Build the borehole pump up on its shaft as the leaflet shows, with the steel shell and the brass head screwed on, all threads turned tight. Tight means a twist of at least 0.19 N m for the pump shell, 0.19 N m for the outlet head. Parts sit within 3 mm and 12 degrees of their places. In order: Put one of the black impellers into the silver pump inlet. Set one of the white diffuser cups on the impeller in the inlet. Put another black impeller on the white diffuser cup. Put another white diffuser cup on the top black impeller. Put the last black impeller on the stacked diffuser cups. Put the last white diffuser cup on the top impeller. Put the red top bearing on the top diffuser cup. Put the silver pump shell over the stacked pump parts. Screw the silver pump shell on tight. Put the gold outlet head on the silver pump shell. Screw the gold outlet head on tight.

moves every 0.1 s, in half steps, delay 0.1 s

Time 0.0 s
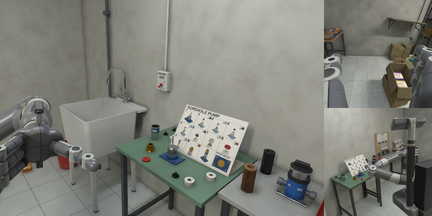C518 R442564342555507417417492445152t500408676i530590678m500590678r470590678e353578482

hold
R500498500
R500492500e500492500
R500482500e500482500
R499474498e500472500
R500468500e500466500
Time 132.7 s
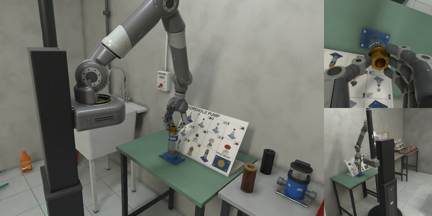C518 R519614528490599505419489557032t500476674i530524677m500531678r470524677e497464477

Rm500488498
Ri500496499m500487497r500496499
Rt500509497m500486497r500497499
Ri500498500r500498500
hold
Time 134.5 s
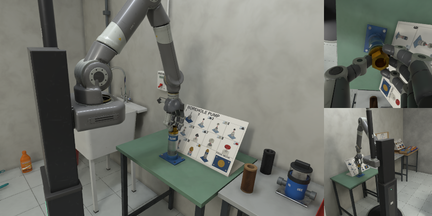C518 R517614528506599509569490572031t500477674i530517676m500531679r470518676e478456496

R499502507498606501500
R501502506500610500500
R501502506499612498500
R503502505497612499500
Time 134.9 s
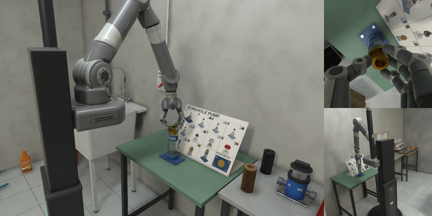C518 R517614529510599501599490495031t500477674i530517676m500531679r470518676e466458511

R503502505498612501500
R504502504498612501500
R505502502497612499500
R505502502499614498500
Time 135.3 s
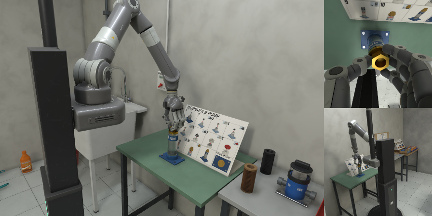C518 R517614530507599492560490421031t500477674i530517676m500531679r470518676e454466526

R506502499499614498500
R506502499500612500500
R505502497500612500500
R504502496500612500500
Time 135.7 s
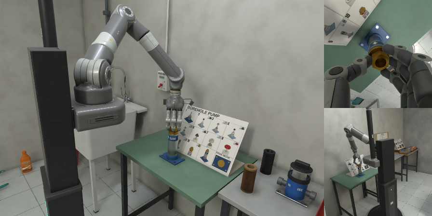C518 R519614530499599489477489403031t500477674i530517676m500531679r470518676e448477537

R504502494500612500500
R504502494498612501500
R501502493498614501500
R499502494500614500500
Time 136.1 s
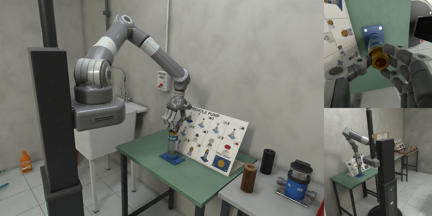C518 R520614530491599494411489455031t500477674i530517676m500531679r470518676e447487543

R498502492500612500500
R497502495500600500500
R496502496500584500500t500509497i500499500r500499500e480536519
R496502497500552500500t500504499m500494499
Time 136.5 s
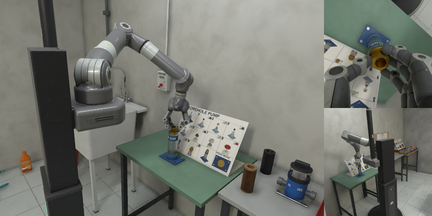C518 R520614528489599503408489537031t500477674i530517676m500531679r470518676e445495548

R497502499498520501500t500499500i500501500m500501500r500501500e491518509
R500502500t500498500i500503500m500502500r500503500
R500502500500498500500t500497500i500504500m500503500r500504500
Rt500497500i500505500m500504500r500505500
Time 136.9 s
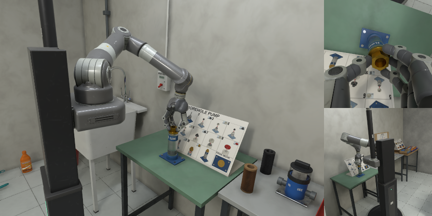C518 R519614528490599505419489558034t500475675i530518676m500533679r470518676e443499550

Rt500489500i500513501m500508499r500513501
Rt500483501i500516502m500508499r500516502
Rt500487501i500514502m500503499r500514502
Rt500493501m500499500
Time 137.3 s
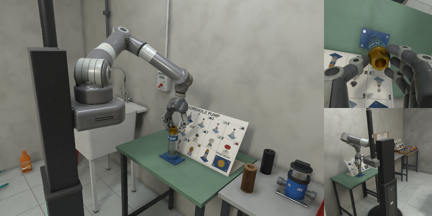C518 R519615528490599505419489558050t500466675i530530677m500540679r470530677e443499550

R500500500500498500500i500504500
R501500502500476500500r500502500
R501500502500446500500
R502498504500420500500
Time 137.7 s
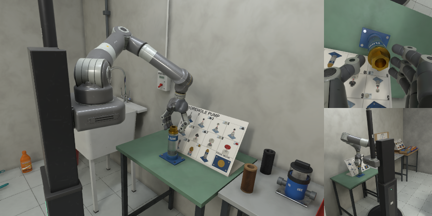C518 R519615528490599504415489551056t500459676i530538678m500539678r470538678e443498549

R503498505500398500500
R501500506500388500500
R498500505500388500500
R496498506500388500500
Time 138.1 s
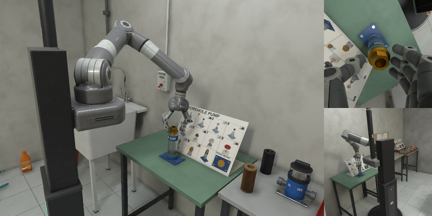C518 R520615529489599496403489480056t500459676i530538678m500539678r470538678e446491546

R496498506500388500500
R496500504500388500500
R495500503501388502500
R494500501501388502500
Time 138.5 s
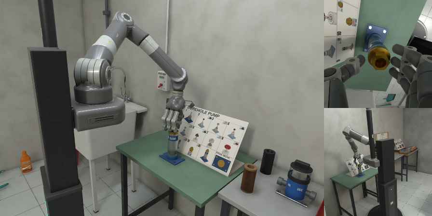C518 R519615530496599489453489412056t500459676i530538678m500539678r470538678e447482540

R493500499500388500500
R493498499500388500500
R493498499502388499500
R496500496502388499500
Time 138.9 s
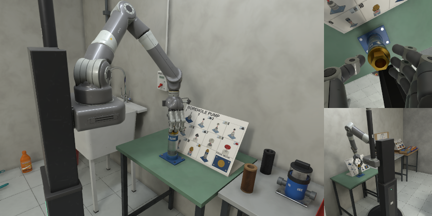C518 R518615530505599490537489408056t500459676i530538678m500539679r470538678e451471531

R496500493500388500500
R497498495501388502500
R497498495501388502500
R499498494501390502500
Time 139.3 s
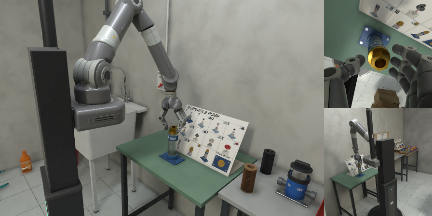C518 R517615530510599497595489470056t500459676i530538678m500539679r470539678e461461518

R501500493501392502500
R502498495501392502500
R504500494501394502500
R504500494501392502500
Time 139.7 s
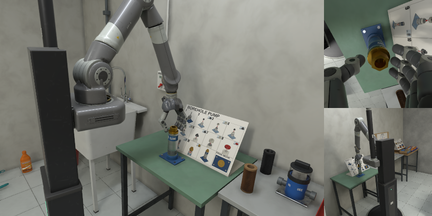C518 R517615529508599506585490552056t500459676i530538678m500539679r470539678e473457503

R504500496501390502500
R507500496501390502500
R508500498501388502500
R506500499501388502500
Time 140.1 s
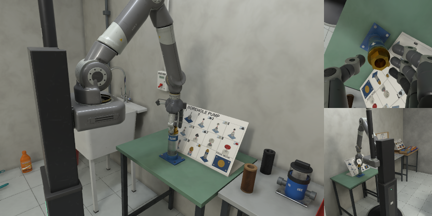C518 R518614528501600510516490598056t500459676i530538678m500539679r470539678e485458490

R507500501501388502500
R505500502501396502500e533520472
R504502503501414502500
R502500504500442500500t500509500i500492500m500491500r500492500
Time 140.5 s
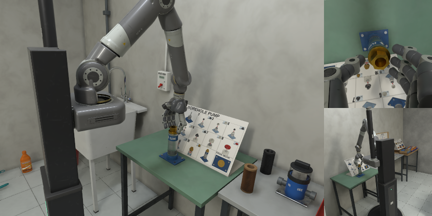C518 R519614528492599507437490577056t500459676i530538678m500539679r470539678e494462481

R500500500500474500500t500512500i500488500m500487500r500488500
R500500500t500512500i500488500m500487499r500488500
Rt500512500i500488500m500499499r500488500
Rt500501499i500502500m500497499r500501500
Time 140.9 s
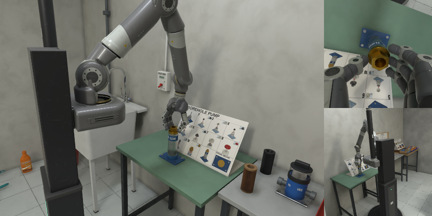C518 R519614528490599505418489557039t500469676i530528678m500531679r470528678e496463479

Rt500503498i500502499m500495498r500502499
Rt500507496i500500498m500491497r500500498
Rt500509496m500490497
Rt500510497i500494499m500488498r500494499
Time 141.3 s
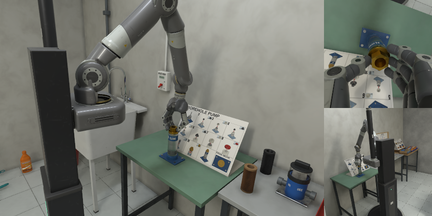C518 R519615528490599505419489557033t500474674i530526677m500531678r470526677e496463480

hold
Rm500487498
Rt500509498i500498500m500486497r500498500
Ri500498500m500485497r500498500
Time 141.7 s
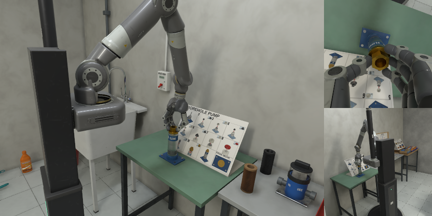C518 R519615528490599505419489557031t500476674i530521676m500531679r470521676e496463479

R499500498500526500500t500513496i500497499m500484496r500497499
R496500497500570500500t500514495i500497499m500483496r500497499
R495500498499600498500t500514495i500496499m500481495r500496499
R493500499499608498500t500514495
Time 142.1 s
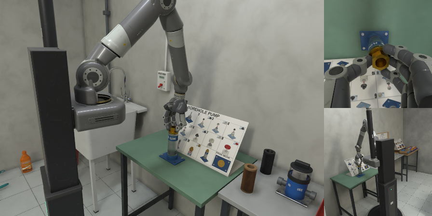C518 R519615528492599508444489582031t500477674i530518675m500531679r470518675e494462480

R493500499500608500500
R494500501500608500500t500515495
R495500503498608501500
R495500503498608501500
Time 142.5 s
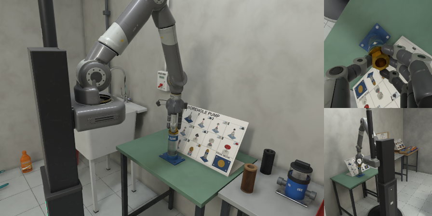C518 R518615527501599511524489597030t500477674i530515675m500531679r470515675e486458488

R496500504499608498500
R496500506499608498500
R496502506497610499500
R499502507498610501500i500499500m500480495r500499500
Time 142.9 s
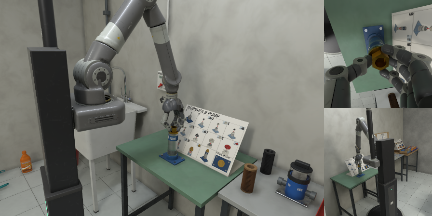C518 R517615528508599506588490546030t500477675i530515675m500531679r470515675e475457500

R501500506500608500500e436520577
R501502506499608498500
R503502505497608499500
R504502504498608501500
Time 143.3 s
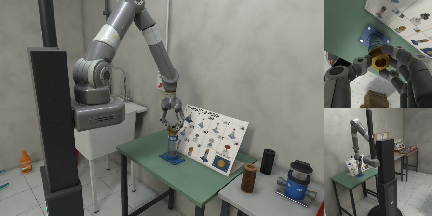C518 R517615530510599498593490465030t500477675i530514675m500531679r470514675e461461517

R506502504498608501500
R505502502497608499500
R507502501497608499500
R506502499499608498500t500516494i500499500m500479494r500499500
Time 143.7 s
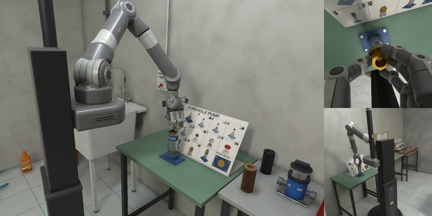C518 R518615530505599490536489407030t500477675i530514675m500531679r470514675e450470531

R505502497500608500500
R506502495500608500500
R506502495500608500500
R504502494500608500500
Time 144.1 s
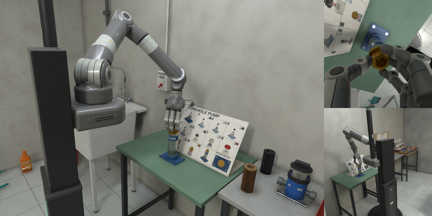C518 R519615530496599490454489412030t500478675i530514675m500531679r470514675e446481540

R503502492498602501500
R501502493498590501500
R499502494500578500500
R499502494500568500500
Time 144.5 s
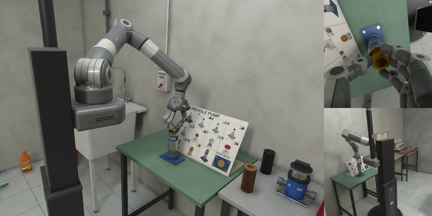C518 R520615530490599495407489466030t500478675i530514675m500531679r470514675e446490545

R497502495500562500500
R497502495500556500500
R497502495500550500500
R496502493498546501500
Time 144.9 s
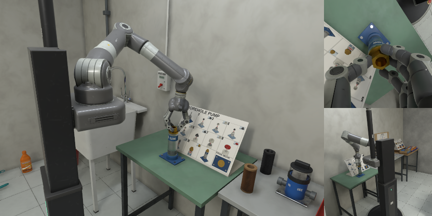C518 R520615529489599500401489510031t500478675i530514675m500532680r470514675e445494548

R496502493498536501500t500515494m500476493
R496502496500524500500m500477494
R495502494500518500500m500474493
R494502492499514503500
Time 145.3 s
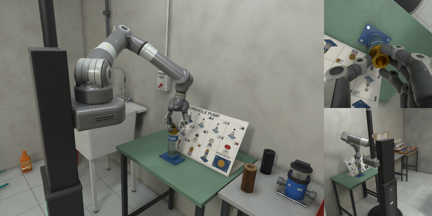C518 R520615529490599502406490532034t500477675i530513675m500534680r470514675e444497549

R494502492499514503500
R494502492498514501500
R493502490498510501500
hold
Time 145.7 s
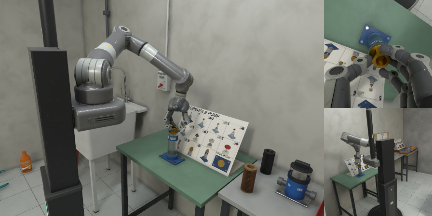C518 R520615529490599503409489540033t500477675i530512674m500533680r470514675e444498549

hold
R499498498500500500500i500502501
hold
hold
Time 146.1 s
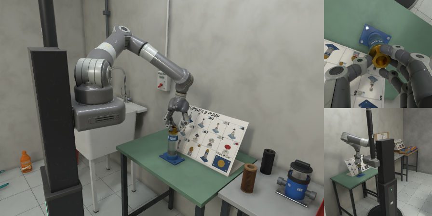C518 R520615529490599504409489540033t500477675i530512675m500533680r470514675e444498549

R499500498
R500500500500500500500
hold
hold
hold
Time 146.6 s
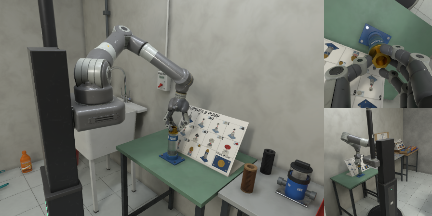C518 R520615529490599504409489539033t500477675i530512675m500533680r470514675e444498549

Rt500511496m500481495
Rt500503499i500501500m500494499
Rt500499500m500501500r500501500
Rt500498500i500503500m500502500r500503500
Rt500497500i500504500m500503500r500504500
Rt500496500i500507501m500503500r500506501
Rt500485500i500523503m500509498r500518502
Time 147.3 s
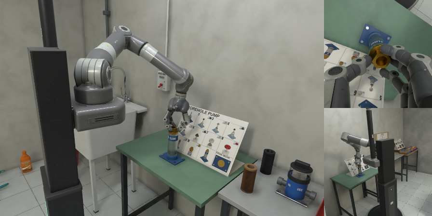C518 R520615529490599504409489540039t500474675i530513674m500537680r470516675e444498549

Rt500484501i500529504m500510498r500521503
Ri500530502m500505498r500518502
Ri500512501m500498499
Ri500501500m500495500
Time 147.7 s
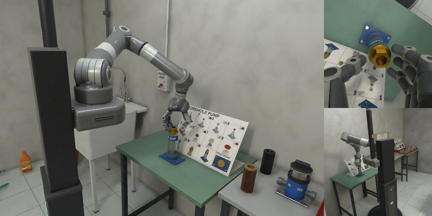C518 R520615529490599504409489540062t500460676i530540678m500545679r470536678e444498549

Ri500496500m500496500r500502500
R499494498t500494500i500502500m500503500r500507500
R495474494498504501500t500489500i500508500m500509500r500511500
R488454490
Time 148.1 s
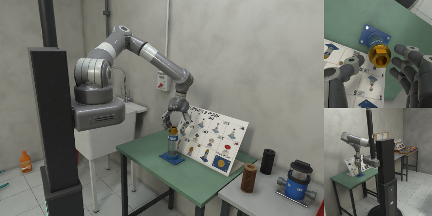C518 R520614529490599504409489540062t500457676i530543678m500542678r470541678e444498549

R482436487
R480424483
R474424479499500503500t500499500e463458480
R468432476e454478489
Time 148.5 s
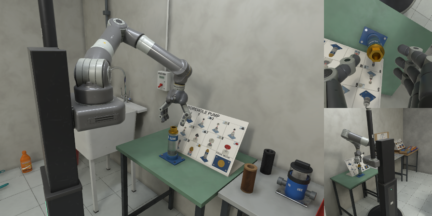C518 R517601526490599504410490542079t500448676i530550678m500550678r470550678e438488545

R468444476e456480488
R471458479e470476484
R485478488e487484491
Re499496498
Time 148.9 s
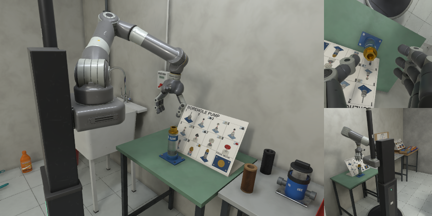C518 R510588521490599503410489542079t500447676i530550678m500550678r470550678e429482542

hold
hold
hold
hold
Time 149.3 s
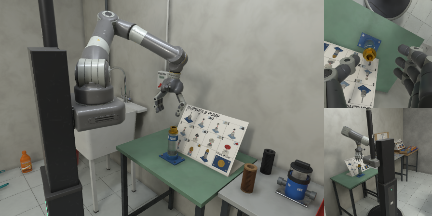C518 R510587521489599503410489542079t500447676i530550678m500550678r470550678e428482542

hold
hold
hold
hold
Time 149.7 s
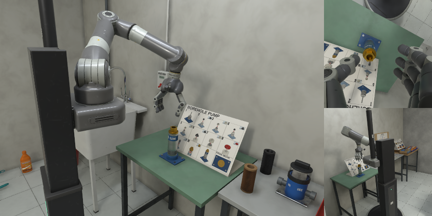C518 R510587521489599503410489542079t500447676i530550678m500550678r470550678e428482542

hold
hold
hold
hold
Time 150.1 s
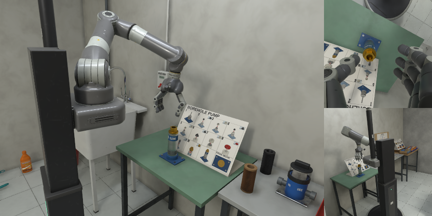C518 R510587521489599503410489542079t500447676i530550678m500550678r470550678e428482542

hold
hold
hold
hold
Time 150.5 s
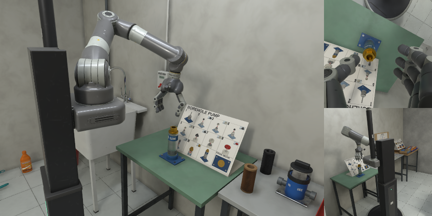C518 R510587521489599503410489542079t500447676i530550678m500550678r470550678e428482542

done
